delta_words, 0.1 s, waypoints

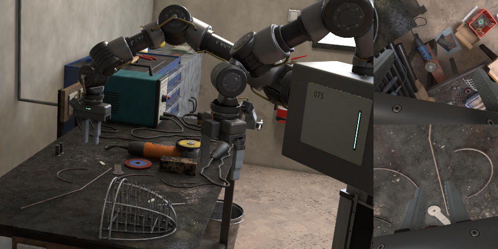R -259 575 1809, 0 100 -1, -95 0 32, 26. L 115 460 1319, 0 100 0, 55 0 -83, 110. Camera 728, 2 27 96, 100 -8 0

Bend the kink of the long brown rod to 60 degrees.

R down 9 tipaway 0 L down 9 tipaway 0
